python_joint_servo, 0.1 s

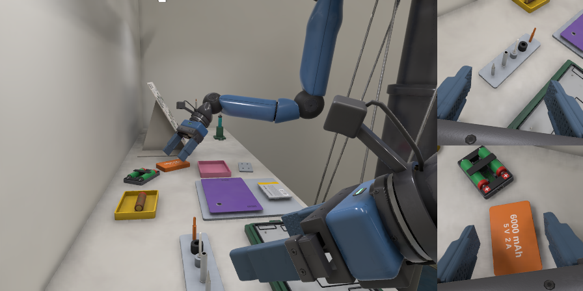R joints 30 -4 99 37 -67 123, 514 -326 46, 67 26 -70, 35 -94 0, 78. L joints 31 13 85 56 -99 93, 531 278 110, 36 -74 -57, -90 -44 0, 88. Torso joints 713. Base. Camera 680 489 277, -35 -90 -24, -93 36 3
right.servo_j([0.532, -0.073, 1.726, 0.653, -1.172, 2.138])
right.gripper.move(0.078)
left.servo_j([0.549, 0.221, 1.486, 0.976, -1.729, 1.631])
left.gripper.move(0.088)
torso.move(0.713)
base.move(0.000, 0.000, 0.000)

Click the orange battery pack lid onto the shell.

right.servo_j([0.504, -0.051, 1.658, 0.651, -1.116, 2.134])
left.servo_j([0.550, 0.221, 1.487, 0.977, -1.730, 1.631])
